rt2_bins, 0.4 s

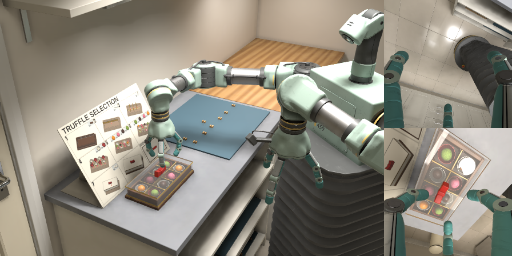R 556 -289 974, -3 3 -100, -58 81 4, 75, tips 0 -46 146, 39 23 145, -39 23 145. L 409 193 1158, 0 0 -100, 0 -100 0, 142, tips 0 82 147, 71 -41 147, -71 -41 147. Base. Camera 946 860 1786, -34 -79 -50, -92 40 0

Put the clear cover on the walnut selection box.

0 90 133 153 128 128 128 112 128 128 128 128 128 128 128 128 128 128 128 128 128 128 128 0 128 128 128 128 128 128 128 128 128 128 128 128
